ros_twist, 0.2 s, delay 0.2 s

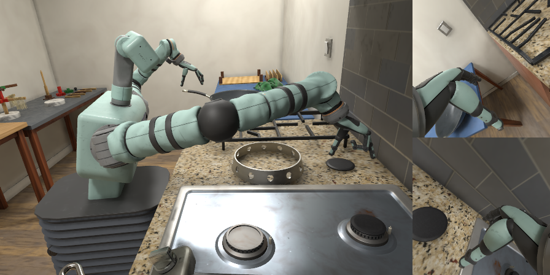R 741 -274 196, 0 -1 -100, 92 -39 0, 60, tips 13 -10 103, 13 89 104, 6 37 62. L 340 451 279, 0 -1 -100, -100 0 0, 81, tips 13 10 103, 18 -89 104, 3 -90 105. Base. Camera 323 -911 547, 4 92 -38, 99 -8 -7

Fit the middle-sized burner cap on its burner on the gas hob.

right_twist: {linear: {x: -0.002, y: -0.007, z: -0.001}, angular: {x: 0.00, y: 0.00, z: 0.00}}
right_gripper: {position: 0.061}
right_thumb: {thumb_x: 0.000, thumb_y: 0.000, thumb_z: 0.000}
right_index: {index_x: 0.000, index_y: 0.000, index_z: 0.000}
right_middle: {middle_x: 0.000, middle_y: 0.000, middle_z: 0.000}
left_twist: {linear: {x: -0.001, y: -0.007, z: 0.003}, angular: {x: 0.00, y: 0.00, z: 0.00}}
left_gripper: {position: 0.081}
left_thumb: {thumb_x: 0.000, thumb_y: 0.000, thumb_z: 0.000}
left_index: {index_x: 0.000, index_y: 0.000, index_z: 0.000}
left_middle: {middle_x: 0.000, middle_y: 0.000, middle_z: 0.000}
cmd_vel: {linear: {x: 0.005, y: 0.027}, angular: {z: 0.08}}
